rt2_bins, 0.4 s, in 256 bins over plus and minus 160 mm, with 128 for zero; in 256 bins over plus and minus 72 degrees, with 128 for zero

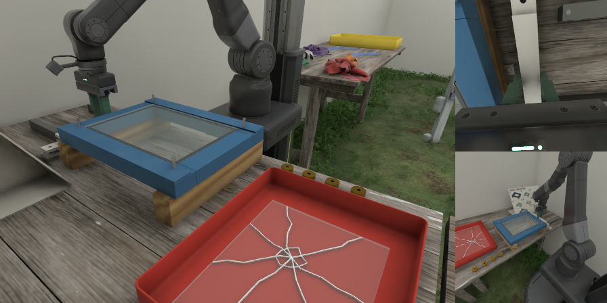R 502 -194 57, 0 0 -100, -2 -100 0, 29. Base. Camera 905 496 336, -73 -51 -46, -58 82 1

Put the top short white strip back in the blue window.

0 128 128 138 128 128 128 255 128 128 128
